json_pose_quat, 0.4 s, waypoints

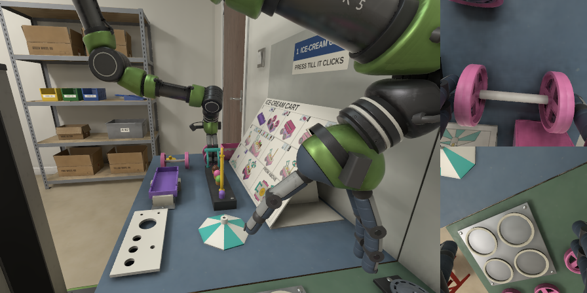R 553 -342 119, -17 5 -98, 93 -33 -17, 126, tips 0 -75 146, 12 74 147, -12 74 147. L 500 260 40, 0 0 -100, 1 100 0, 120, tips 0 69 146, 12 -68 147, -12 -68 147. Base. Camera 399 -541 313, 17 94 -29, 99 -17 1
{"right": {"position": [0.553, -0.342, 0.119], "rotation": [0.069, -0.814, -0.574, 0.055], "gripper": 0.126, "thumb": [0.000, -0.075, 0.146], "index": [0.012, 0.074, 0.147], "middle": [-0.012, 0.074, 0.147]}, "left": {"position": [0.500, 0.260, 0.040], "rotation": [0.000, -0.004, -1.000, 0.002], "gripper": 0.120, "thumb": [0.000, 0.069, 0.146], "index": [0.012, -0.068, 0.147], "middle": [-0.012, -0.068, 0.147]}, "base": [0.000, 0.000, 0.000]}

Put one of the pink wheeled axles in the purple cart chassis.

{"right": {"rotation": [0.066, -0.813, -0.576, 0.057]}, "left": {"position": [0.501, 0.260, 0.039], "rotation": [-0.001, -0.004, -1.000, 0.002], "gripper": 0.102, "thumb": [0.000, 0.057, 0.146], "index": [0.012, -0.057, 0.147], "middle": [-0.012, -0.057, 0.147]}}
